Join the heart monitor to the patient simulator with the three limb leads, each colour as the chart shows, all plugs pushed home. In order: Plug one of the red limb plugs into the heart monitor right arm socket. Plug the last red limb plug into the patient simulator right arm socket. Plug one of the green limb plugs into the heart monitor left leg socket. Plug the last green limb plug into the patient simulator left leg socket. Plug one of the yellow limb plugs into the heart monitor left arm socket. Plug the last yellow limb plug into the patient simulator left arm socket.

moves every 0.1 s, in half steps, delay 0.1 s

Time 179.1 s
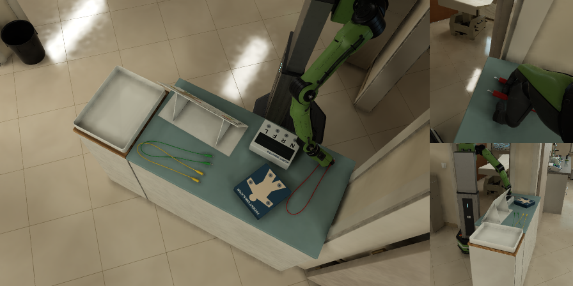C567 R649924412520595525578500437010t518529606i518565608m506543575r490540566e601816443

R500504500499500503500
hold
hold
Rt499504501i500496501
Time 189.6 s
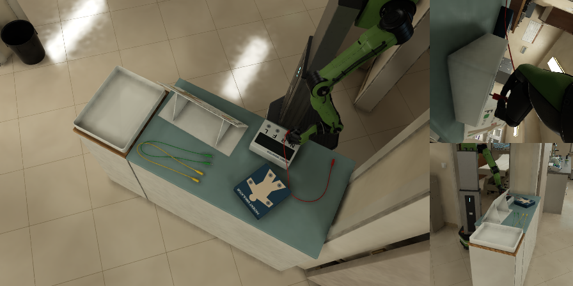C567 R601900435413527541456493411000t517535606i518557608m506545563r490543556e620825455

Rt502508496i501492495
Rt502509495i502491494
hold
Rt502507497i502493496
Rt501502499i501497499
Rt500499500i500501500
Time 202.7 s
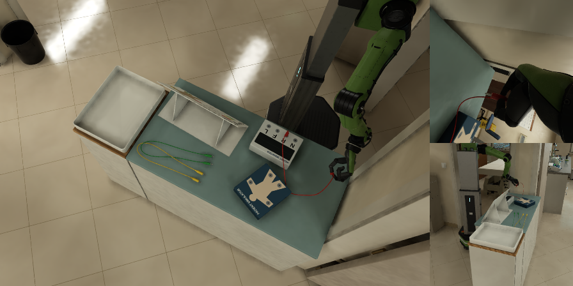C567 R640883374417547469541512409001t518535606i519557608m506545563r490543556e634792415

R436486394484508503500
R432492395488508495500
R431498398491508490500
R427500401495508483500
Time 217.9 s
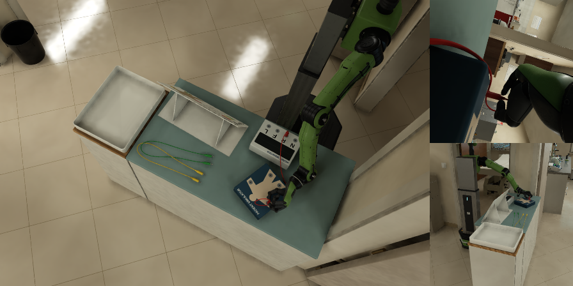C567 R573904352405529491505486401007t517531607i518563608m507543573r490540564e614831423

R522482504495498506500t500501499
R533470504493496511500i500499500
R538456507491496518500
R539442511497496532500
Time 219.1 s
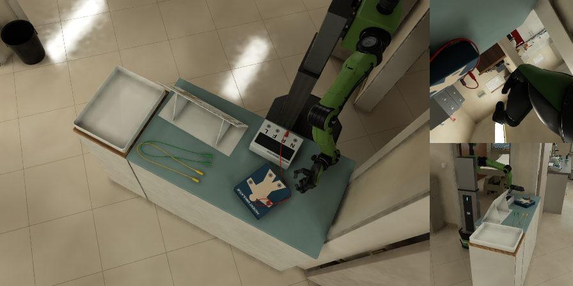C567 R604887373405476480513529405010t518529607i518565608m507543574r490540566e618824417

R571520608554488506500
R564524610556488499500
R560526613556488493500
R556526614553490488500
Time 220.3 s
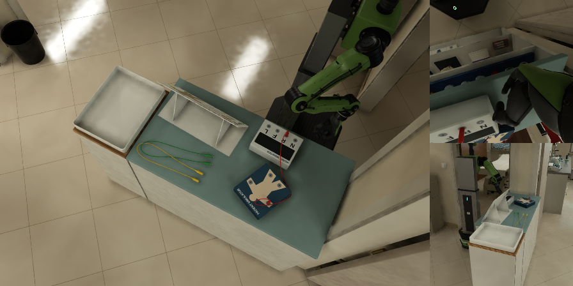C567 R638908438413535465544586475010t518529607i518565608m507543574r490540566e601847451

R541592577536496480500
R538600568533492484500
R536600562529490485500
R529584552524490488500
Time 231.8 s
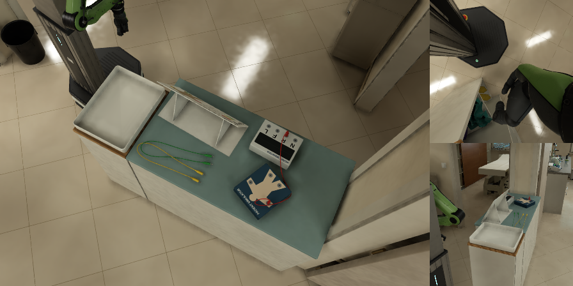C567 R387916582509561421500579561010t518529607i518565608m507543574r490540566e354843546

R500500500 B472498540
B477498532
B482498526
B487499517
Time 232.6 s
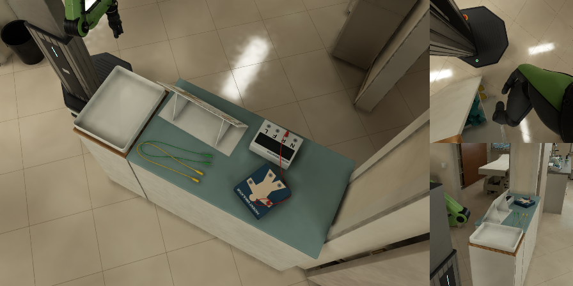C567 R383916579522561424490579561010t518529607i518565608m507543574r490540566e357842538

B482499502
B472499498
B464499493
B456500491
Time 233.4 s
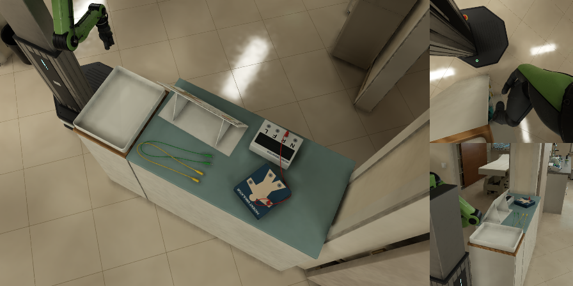C567 R372916557523561424489579560010t518529607i518565608m507543574r490540566e346842515

B429501494
B427502494
B425502495
B424502497
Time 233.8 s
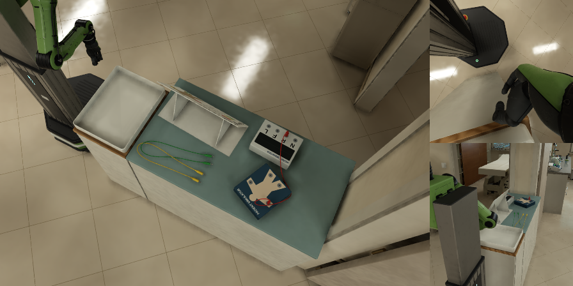C567 R359916530523561424489579560010t518529607i518565608m507543574r490540566e332842489

B425502499
B427502499
B430502501
B433501502
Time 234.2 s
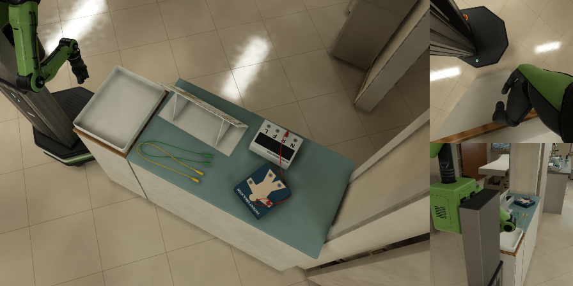C567 R346916506522561424490579561010t518529607i518565608m507543574r490540566e318842461

B439501503
B444501503
B451501502
B458501503
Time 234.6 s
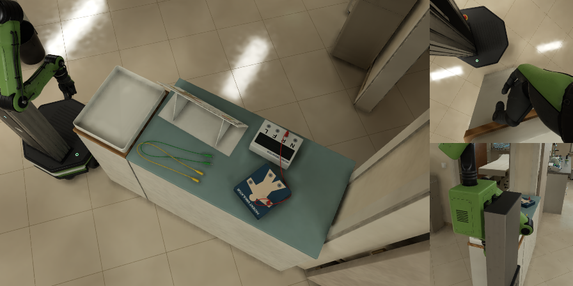C567 R332916480522561424490579561010t518529607i518565608m507543574r490540566e306842439

B465501503
B473501503
B482501502
B491501501
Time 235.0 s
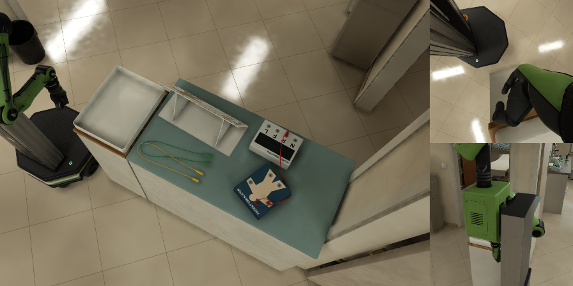C567 R326916467522561424490579561010t518529607i518565608m507543574r490540566e299842425

hold
hold
hold
hold
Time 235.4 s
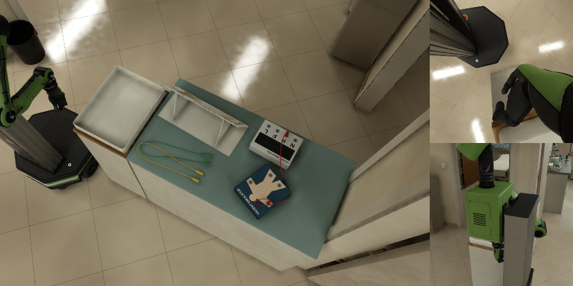C567 R325916465523561424489579560010t518529607i518565608m507543574r490540566e298842423

hold
hold
hold
B500500500
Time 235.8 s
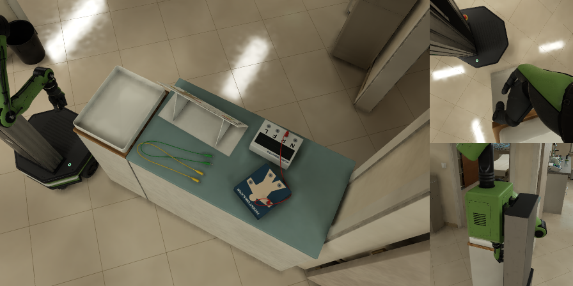C567 R324916465522561424490579561010t518529607i518565608m507543574r490540566e298842423

B498500503
B494500509
B488500519
B483500529
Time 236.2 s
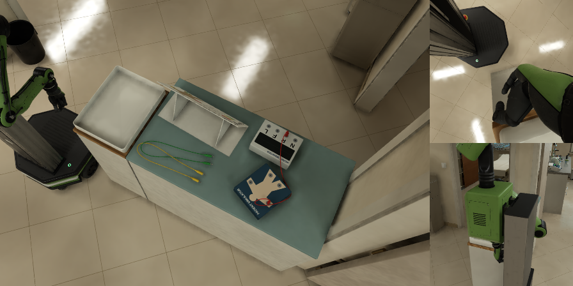C567 R324916465523561424489579560010t518529607i518565608m507543574r490540566e298842423

B477499539
R500500500 B471499548
B466498555
B462497563
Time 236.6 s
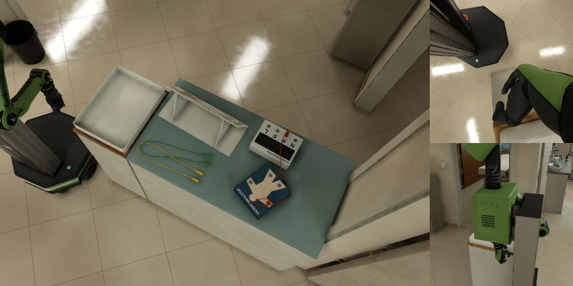C567 R322916463529561426484579559010t518529607i518565608m507543574r490540566e300842419

B458497569
B453496574
B450496578
B447495583
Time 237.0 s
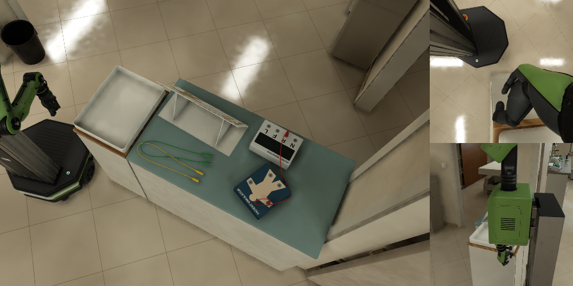C567 R319916459542561433474579555010t518529607i518565608m507543574r490540566e305843412

B445495584
B443494587
B442494587
B442494587
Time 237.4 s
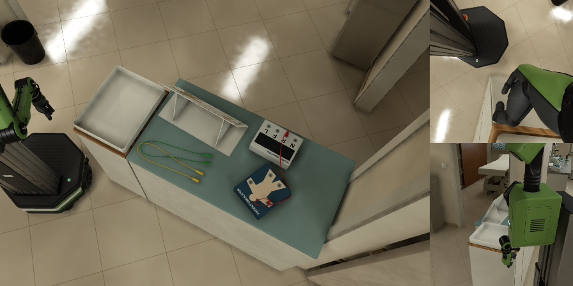C567 R316916454557561445461579547010t518529607i518565608m507543574r490540566e314843405

B442494585
B443494585
B444494582
B446495578
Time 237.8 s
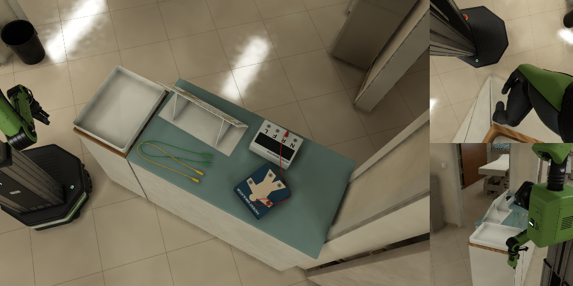C567 R314916447569561461450579536010t518529607i518565608m507543574r490540566e325843399

B447495575
B450496571
B455496566
B459496560
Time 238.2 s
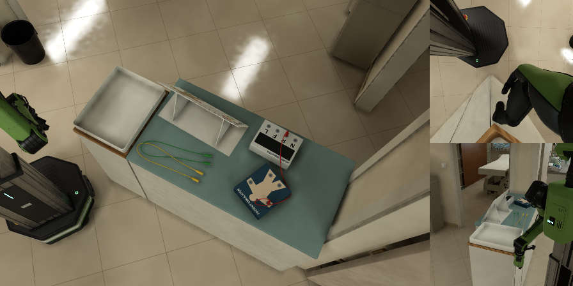C567 R315916441576561478444579524010t518529607i518565608m507543574r490540566e335843396

B463497555
B468497545
B473498537
B478498529
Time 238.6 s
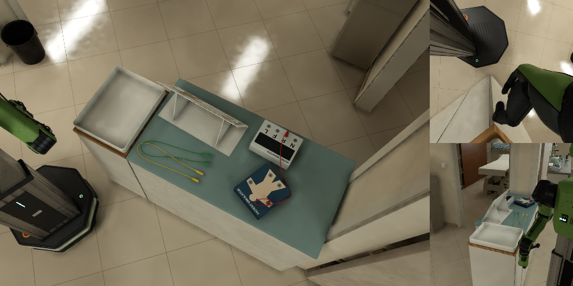C567 R315916437578561489441579515010t518529607i518565608m507543574r490540566e343842396

B483498520
B489499513
R500500500 B495499505
B497499502
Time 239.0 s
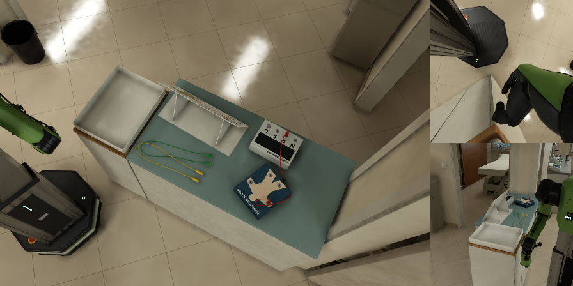C567 R317916434579561496439579510010t518529607i518565608m507543574r490540566e347842396

B494499503
B487499505
B480499504
B473499501
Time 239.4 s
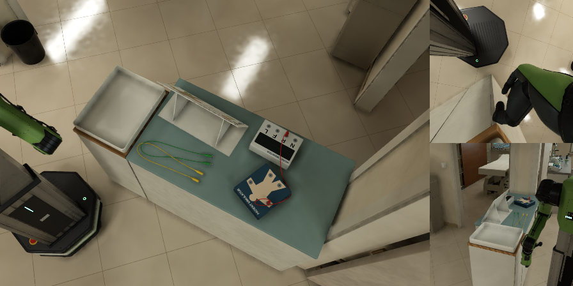C567 R318916433579561497439579509010t518529607i518565608m507543574r490540566e349842395

B467499499
B460499499
B455500499
B450500500
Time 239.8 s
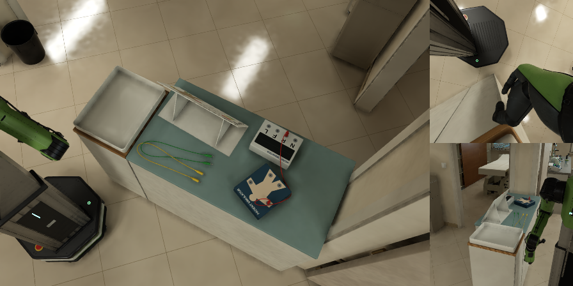C567 R324916426579561500439579507010t518529607i518565608m507543574r490540566e358842388

B446500502
B440501504
B436501505
B432501508
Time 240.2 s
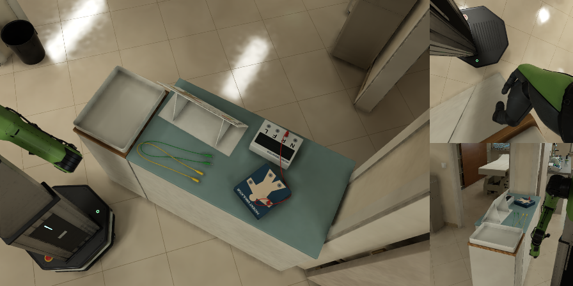C567 R338916413579561502439579506010t518529607i518565608m507543574r490540566e373842374

B430501511
B427501512
B425501514
B424500516
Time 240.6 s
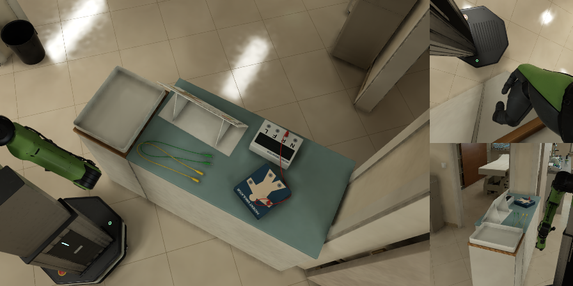C567 R357916395579561504439579504010t518529607i518565608m507543574r490540566e394842358

B423500518
B422500518
B422500517
B423500518
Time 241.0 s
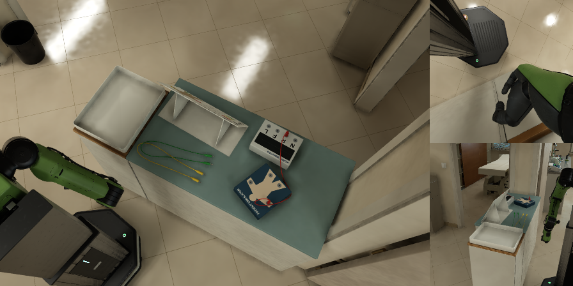C567 R379916377579561507439579501010t518529607i518565608m507543574r490540566e417842341

B424500518
B426500518
B429499518
B432499517
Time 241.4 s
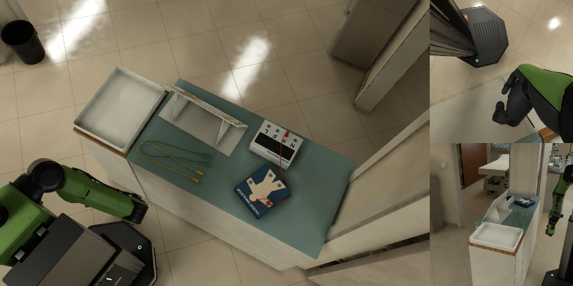C567 R401916359578561511439579499010t518529607i518565608m507543574r490540566e441842325

B435500515
B438500513
B443500514
B447500513
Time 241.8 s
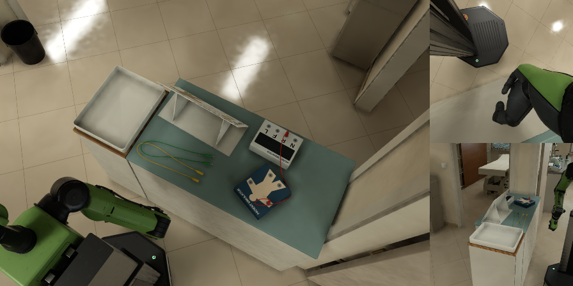C567 R424916343578561515439579496010t518529607i518565608m507543574r490540566e462842313

B453500511
B459500510
B464500509
B470500507
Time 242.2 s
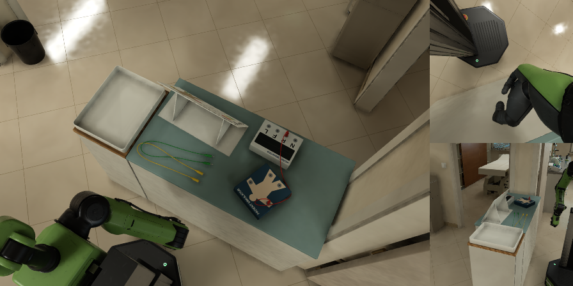C567 R439916333577561517439579494010t518529607i518565608m507543574r490540566e478842304

B476500506
B483500504
B490500502
hold
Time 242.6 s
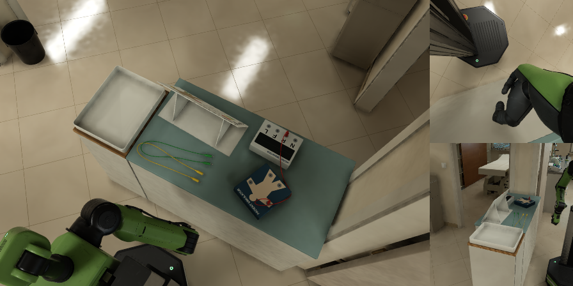C567 R446916329577561519439579493010t518529607i518565608m507543574r490540566e486842300

hold
hold
hold
hold
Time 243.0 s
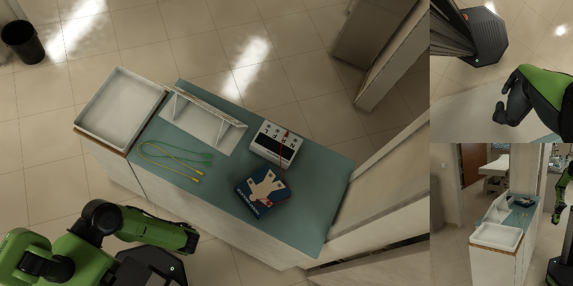C567 R447916328577561519439579492010t518529607i518565608m507543574r490540566e487842300

R516496524510508497500 B500500500
R531494551519516494500
R546490580529524491500
R555488596535530491500
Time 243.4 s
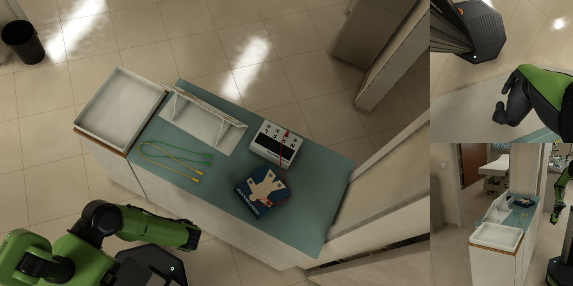C567 R450915333579558518440580501010t518529607i518565608m507543574r490540566e489841305

R561484602539532490500
R561482602541532491500
R562480604541532491500
R562480604544530493500
